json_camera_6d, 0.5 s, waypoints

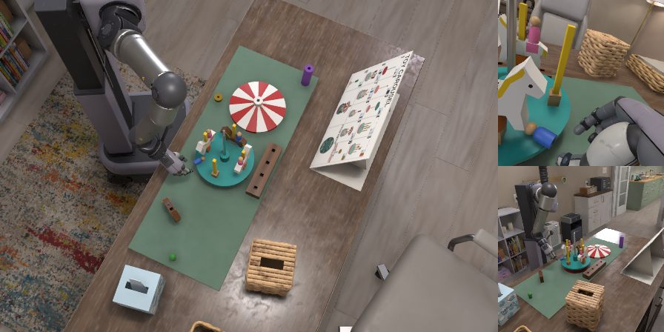R -202 -3 1690, 41 9 91, 51 80 -31, 16, tips 13 19 105, 13 60 106, 5 37 62, -8 34 55. Base. Camera 1671, 4 -35 -93
{"arm": {"position": [-0.202, -0.003, 1.690], "rotation": [0.757, -0.590, -0.281, 0.510, 0.802, -0.311], "gripper": 0.016, "thumb": [0.013, 0.019, 0.105], "index": [0.013, 0.060, 0.106], "middle": [0.005, 0.037, 0.062], "ring": [-0.008, 0.034, 0.055]}, "base": [0.000, 0.000, 0.000]}

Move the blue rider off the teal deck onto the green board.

{"arm": {"position": [-0.173, -0.014, 1.712], "rotation": [0.793, -0.581, -0.186, 0.522, 0.804, -0.286], "gripper": 0.016, "thumb": [0.013, 0.019, 0.105], "index": [0.012, 0.059, 0.106], "middle": [0.005, 0.037, 0.062], "ring": [-0.008, 0.034, 0.055]}, "base": [0.000, 0.000, 0.000]}
